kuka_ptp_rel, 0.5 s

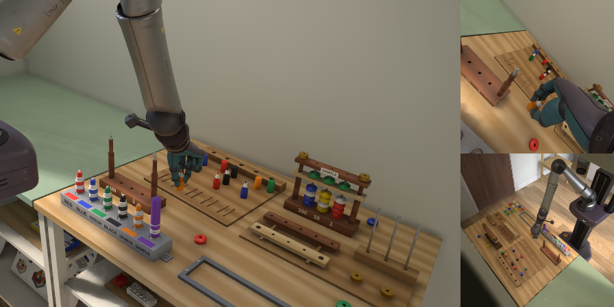R joints 45 48 21 117 -58 -14 9, 486 -113 123, 0 -1 -100, 96 29 0, 12, tips 15 34 123, 24 61 125, 6 61 125, -10 43 56, -22 42 51. Torso joints 762. Base. Camera -161 -701 616, 75 51 -42, 60 -79 11

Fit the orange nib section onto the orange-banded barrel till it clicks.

PTP_REL {A1 12.13, A2 -3.53, A3 0.94, A4 11.28, A5 -20.15, A6 -4.65, A7 0.57}
GRIP(0.0)
SET_thumb({thumb_x -0.8, thumb_y -8.2, thumb_z 3.9})
SET_index({index_x 0.7, index_y 4.6, index_z 2.0})
SET_middle({middle_x 0.0, middle_y 4.1, middle_z 2.1})
